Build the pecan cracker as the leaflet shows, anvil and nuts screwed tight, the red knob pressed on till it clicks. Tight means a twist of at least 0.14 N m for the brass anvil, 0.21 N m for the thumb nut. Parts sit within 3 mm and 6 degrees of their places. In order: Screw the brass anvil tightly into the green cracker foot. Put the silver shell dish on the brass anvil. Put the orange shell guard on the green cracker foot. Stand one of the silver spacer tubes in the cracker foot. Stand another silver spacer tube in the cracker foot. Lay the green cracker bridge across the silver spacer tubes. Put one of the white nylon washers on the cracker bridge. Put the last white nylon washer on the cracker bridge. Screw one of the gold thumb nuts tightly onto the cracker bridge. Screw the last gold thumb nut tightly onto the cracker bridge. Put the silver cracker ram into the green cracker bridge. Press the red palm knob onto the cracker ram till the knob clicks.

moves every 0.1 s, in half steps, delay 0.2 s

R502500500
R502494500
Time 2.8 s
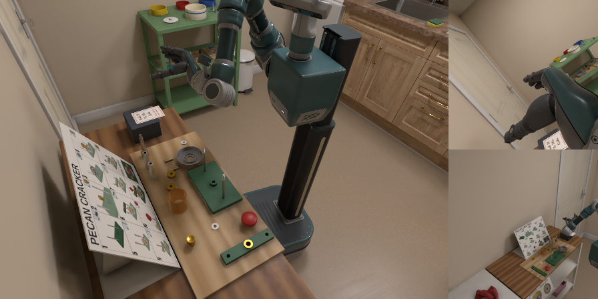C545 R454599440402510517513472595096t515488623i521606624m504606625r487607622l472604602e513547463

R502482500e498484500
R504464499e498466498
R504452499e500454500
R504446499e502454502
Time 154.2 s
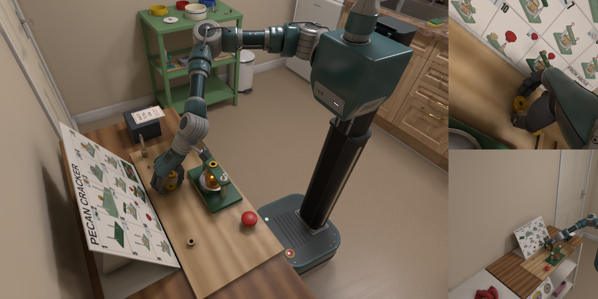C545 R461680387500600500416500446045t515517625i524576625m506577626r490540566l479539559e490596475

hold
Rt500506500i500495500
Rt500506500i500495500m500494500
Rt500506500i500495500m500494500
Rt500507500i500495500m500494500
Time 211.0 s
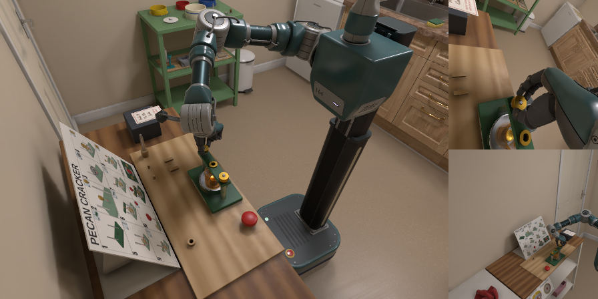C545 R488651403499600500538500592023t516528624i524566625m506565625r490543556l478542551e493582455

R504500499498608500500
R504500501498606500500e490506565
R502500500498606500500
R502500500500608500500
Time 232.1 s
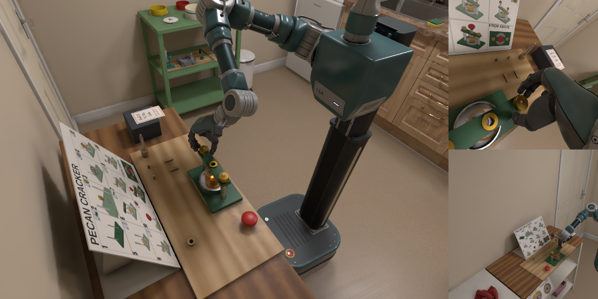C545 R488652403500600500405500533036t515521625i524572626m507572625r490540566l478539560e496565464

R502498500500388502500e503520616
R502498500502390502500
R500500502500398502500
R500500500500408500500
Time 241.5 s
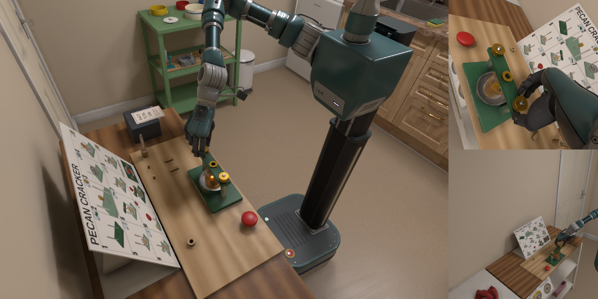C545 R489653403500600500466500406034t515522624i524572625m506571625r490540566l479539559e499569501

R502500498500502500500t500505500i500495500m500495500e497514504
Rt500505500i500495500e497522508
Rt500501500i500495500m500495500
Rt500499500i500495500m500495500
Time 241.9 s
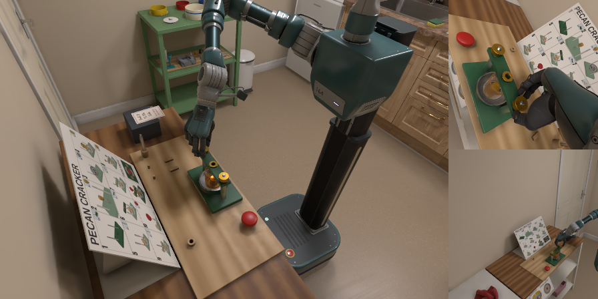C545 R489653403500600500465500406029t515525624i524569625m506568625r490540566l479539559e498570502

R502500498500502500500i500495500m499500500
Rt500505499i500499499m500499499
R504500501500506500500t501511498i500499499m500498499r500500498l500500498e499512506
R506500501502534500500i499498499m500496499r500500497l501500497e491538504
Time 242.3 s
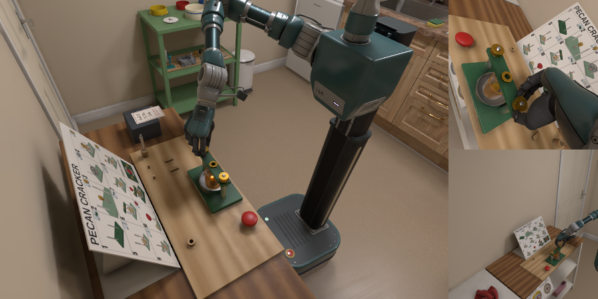C545 R489653403500600500464499407026t515524625i524564626m506565626r490540566l479539559e498572502

R504500501500566500500
R502500498498588500500i499495499m500494498r500500497l501501497
R503500496498602500500t502508498i499494498r500500497
R503500496500608500500t501509497i499493498m500493497l500500498
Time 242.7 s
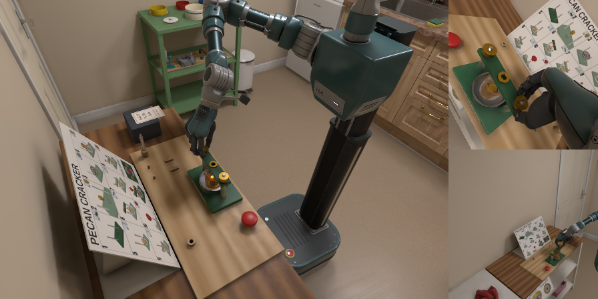C545 R489653403500600500444500417023t515528624i524566626m506566626r490540563l479539557e496577502

R503500496500612500500t502510497r500500497l500500498
R504498499500612498500l500500498
R504498499500612498500t502511498i499495499r500501497l500501498e492508397
R506500499500612498500l500501498e503490397
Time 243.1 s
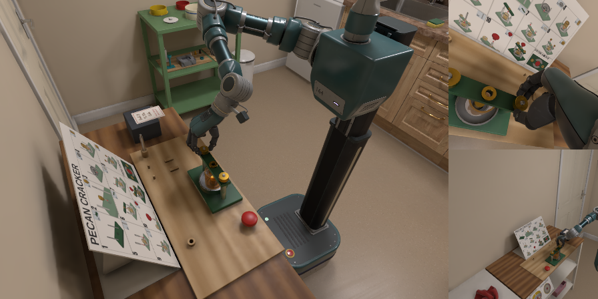C545 R488653403500600499401500489023t514527624i524564625m506565625r491540559l479540554e491580480

R507500497502612498500e512468401
R507500497502612498500r499501499l500501499e521454406
R504500499500612498500e520468424
R504500499500612498500e519478440
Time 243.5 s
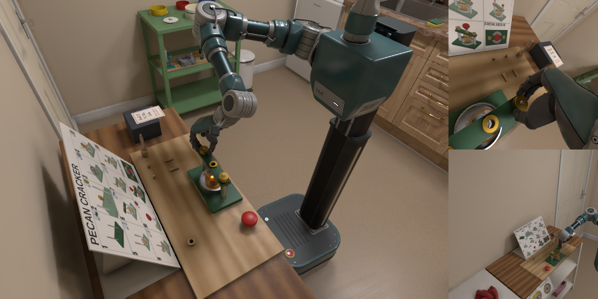C545 R488653403500600499423500563023t515528624i524565625m506566625r491541557l479541552e493575460

R504500499498612498500r500502499
R504500499498612498500t502509498m499494498e500522480
R506500501498612498500t502508498m499494498
R506500499498612498500t503509498
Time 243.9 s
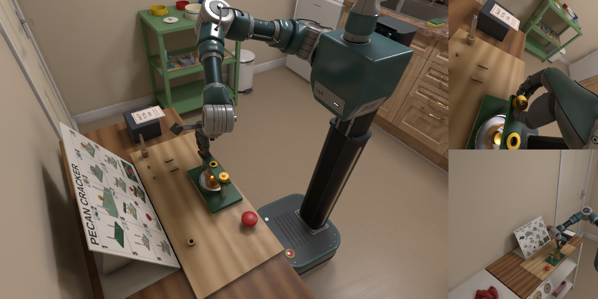C545 R488653403499600500482500598023t514528624i524565626m507566625r490542556l478541551e496573453

R504500499498612500500t505511497
R500500500500592500500i499493498m500497500e491516527
R500498502500550500500t508511498m500498500
R500498502
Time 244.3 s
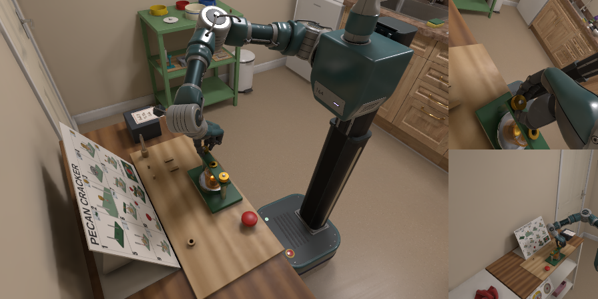C545 R489653403500600500558501581022t511528624i524566626m506563624r490543556l478542551e494579455

hold
hold
Rt505506499i499496499m500499500
R500500502500496500500t500501500i500499500m500499500
R502500502500488500500t500499500i500501500m500501500
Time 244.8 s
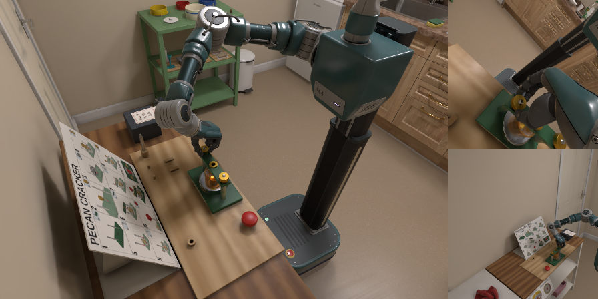C545 R489653403500600500575500566021t512528624i525565626m506563625r490543556l478542551e493579457

R502500502500474502500t500498500i500502500m500502500
R502500500500444502500t501498500i500503500m500503500
R502500500502416502500t501498500i500503500m500503500
R503498496502402502500t502495500i500505500m500506500r500499502l500499502
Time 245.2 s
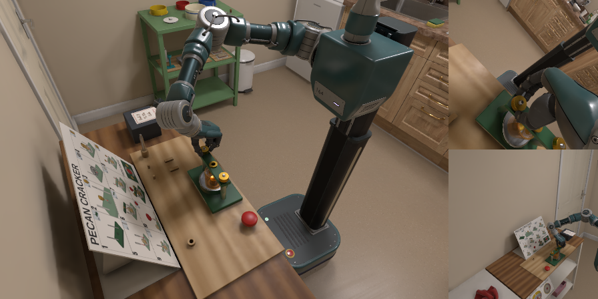C545 R489653403500600499569500573024t510526624i525566626m506564625r490543556l478542551e493579456

R503498496502396502500t503496500r500498506l500499503e511472484
R502498498502394502500t503498500i499502500m501504500r500499504l501497504
R504498501502394502500r500497504l501499505
R504498499502396500500t501501500r500498504
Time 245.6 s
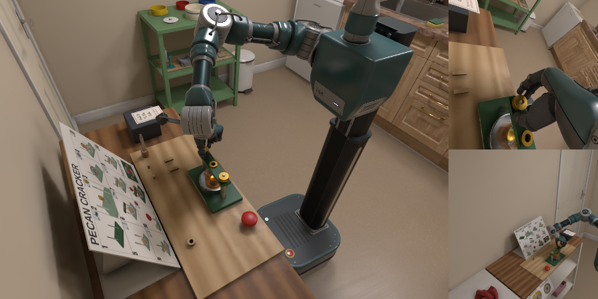C545 R488653403500600499510501600034t512521624i525571626m506570625r490542558l478541553e495575452

R502498498502396500500t501501500l500500503
R502498498502394502500e500470543
R502498498500394502500r500501502l500500502
R504498499500396502500
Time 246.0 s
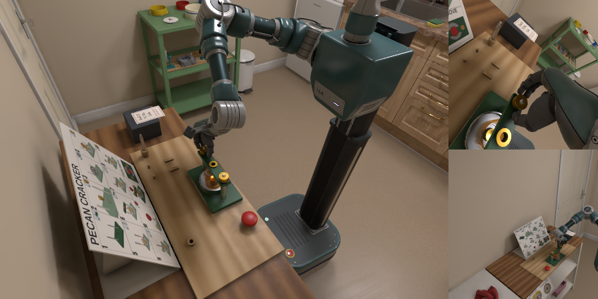C545 R488653403500600500438500579035t514522624i524572626m507571625r490539564l479539558e496569456

R504498499500396502500
R502498498500394502500e502490590
R502498500502394500500
R502498500502396500500e502528614
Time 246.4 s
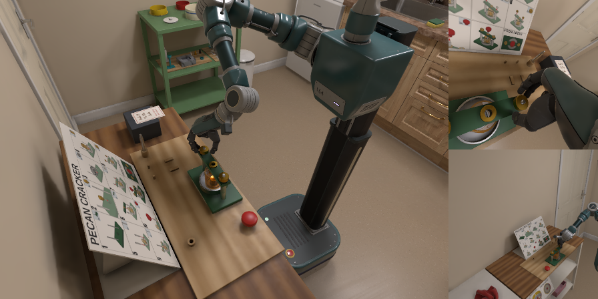C545 R489653403500600500401500514035t515522624i524572626m507571625r490540566l479539560e496565470

R502498500500396502500
R500500502498402502500
R500500502500408500500
R500500498500426500500
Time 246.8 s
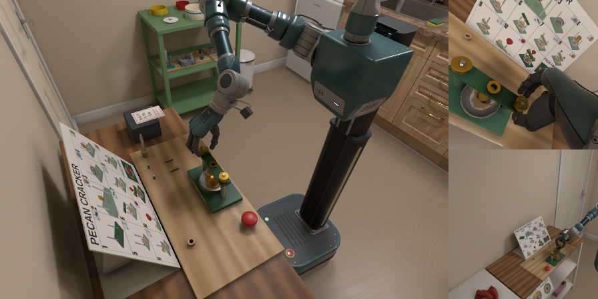C545 R489653403500600501419500442035t515522624i524572626m507571625r490540566l479539560e496568491

R499498496498450500500e507496518
R500498498498472500500
hold
hold
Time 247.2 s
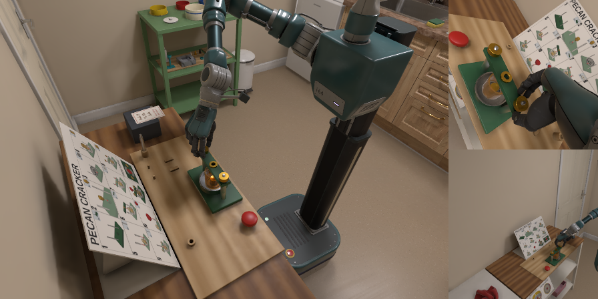C545 R489653403499600500461500408035t515522624i524572626m507571625r490540566l479539560e499566499

R502500498
hold
hold
Rt500503500i500496500m500497500
Rt500505500i500494500m500495500
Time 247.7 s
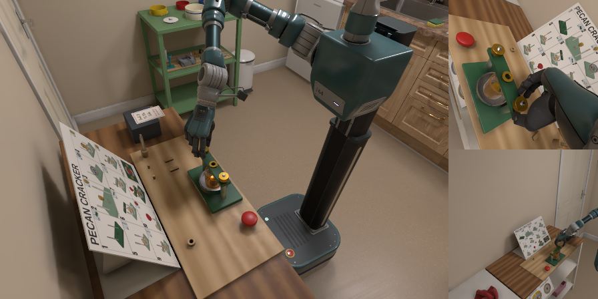C545 R489653403500600500465500406035t515522624i524572626m507571625r490540566l479539560e499566499

Ri500494500
Rt500504500i500494500m500495500
Rt500499500i500494500m500495500
Ri500496500m499500500
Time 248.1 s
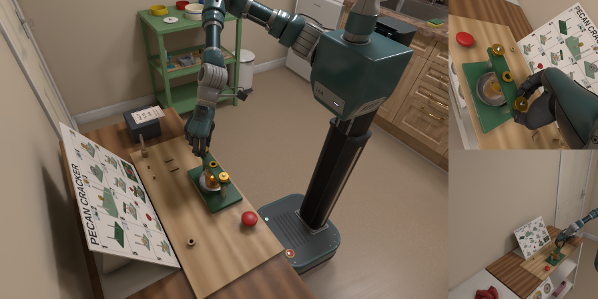C545 R489653403500600500465500406026t515525624i524566626m507567625r490540566l479539560e499566499

Rt501510498i499495498m500496498r500500499l500500499
Rt502521495i498492497m500493497r500500497l500500497
R504500501500506500500t502523493i498491496m500491496l501500497e497516508
R504500501500534500500t501517495i499492497m499493497r500500497e490538510
R502500498500564498500r500500497l501501498
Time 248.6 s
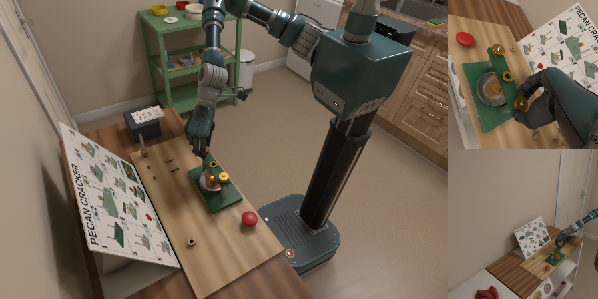C545 R489653403500600500465500406023t515527624i524563626m507565625r490540564l478539558e499566499

R502498498500580500500t503516495i499491497m499491497l500500498
R500498498500582500500t505517495i498490497m500490496r500500497l500500498
R500498498498582500500t508520494i497489497m500489496r500500497l500500498
R500498498498574500500t510522493m500487495l500501498
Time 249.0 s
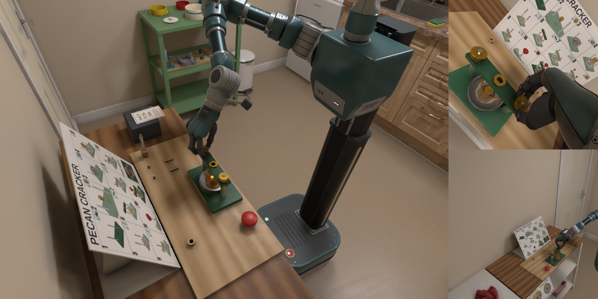C545 R489653403500600500428500430021t510529623i525563625m506566625r490540561l479540555e496573498

R502498500500546502500r500501498l500501498
Rt513523493l500501498
R502498502502504500500t515523493r499501499
hold
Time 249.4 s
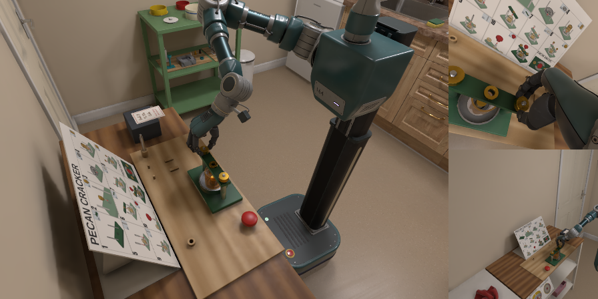C545 R489653403499600499406499465020t508528623i524561625m507566625r491541558l479541553e494574488

Rt516523492i497490496r499501499l500501499
Rt511516496i498493498m499491497r500501499
Rt503505499i499498499m500497499r501500500l501500500
Rt499499500i500501500m500501500r500499501l500499501
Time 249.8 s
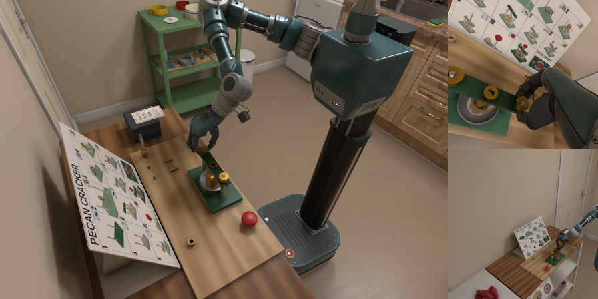C545 R489653403500600500406499465021t509528623i524562625m507566625r490541557l478542551e494574487

Rt500499500i500501500m500501500
Rt500498500i500501500m500502500
Rt500498500i500502500m500502500
Rt502495500i499507500m500505500r500500502l501500501
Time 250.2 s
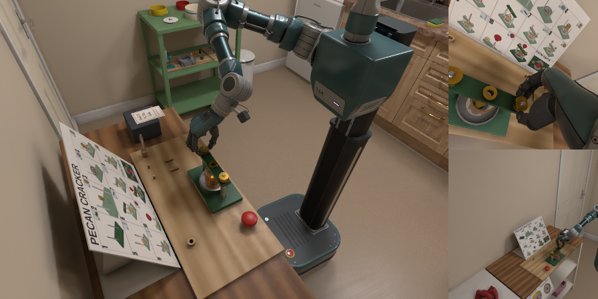C545 R488653403500600500406499466025t508526624i525565626m507568625r490541557l478541552e494573487

Rt504496501i499508500m500503500l501499504
Rt505497501i499506500r500501504
Rt505499501i500502500m499500500r500500504l500500503
Rt503500500i500499500l500500503
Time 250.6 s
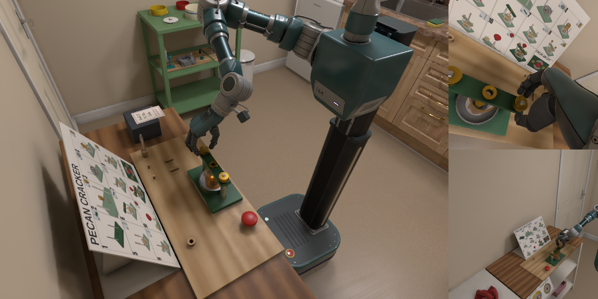C545 R489653403500600500406500466035t510522624i524571626m507572625r490541559l478540555e494573487

Ri500499500r500500502l500500502
Rt501501500r500500502
Rr500500502l500500501
Rr500500502
R504494499t500503500i500497500m500497500r500500502l501499502
R504472499t501506499i499496499m500497499r500500501l501499501
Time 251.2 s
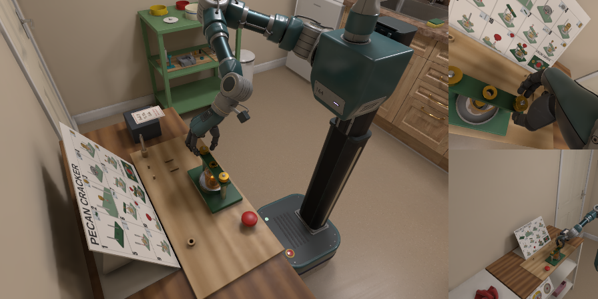C545 R489653403500600500406500466035t515522625i524572626m506572625r490541565l478540558e494573487

R498448500t500502500i500498500m500497500e512470514
R482438507t501506499i500497499m500497499e515468527
R460444517t500499500i500500501m500499500e517478540
R432468528500502500500
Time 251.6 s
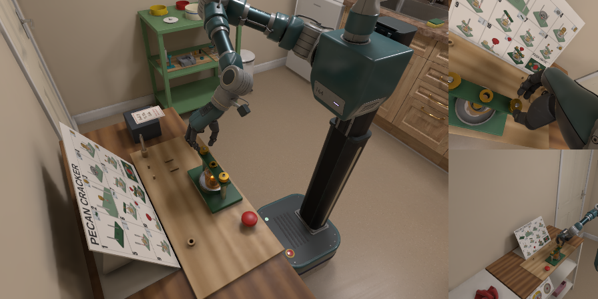C545 R488646403500600500406500466028t515526624i524569625m506569625r490540566l479539560e495570488

R410490536i500501500
R401502539
R401504539m500501500
R401504539
